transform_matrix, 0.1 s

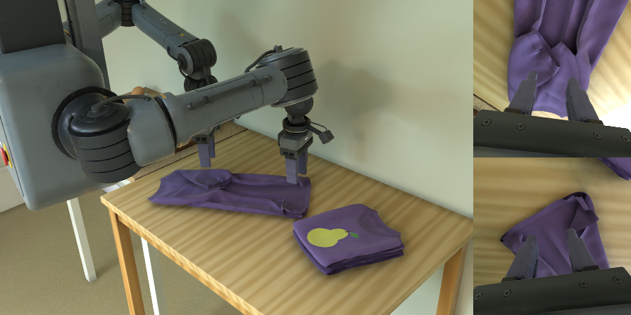R 563 -51 88, 0 0 -100, -89 -46 0, 43. L 406 140 106, 0 0 -100, -67 -74 0, 44. Base. Camera -162 -980 777, 45 76 -47, 85 -53 -5
right matrix: 0.459 -0.888 0.002 0.563 -0.888 -0.459 -0.003 -0.051 0.004 0.000 -1.000 0.088; gripper: 0.043
left matrix: 0.741 -0.672 -0.003 0.406 -0.672 -0.741 0.000 0.140 -0.002 0.002 -1.000 0.106; gripper: 0.044
base: 0.000 0.000 0.000

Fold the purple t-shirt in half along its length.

right matrix: 0.321 -0.947 0.001 0.550 -0.947 -0.321 -0.004 -0.057 0.004 0.000 -1.000 0.086; gripper: 0.040
left matrix: 0.747 -0.665 -0.005 0.404 -0.665 -0.747 0.002 0.139 -0.005 0.002 -1.000 0.101; gripper: 0.043
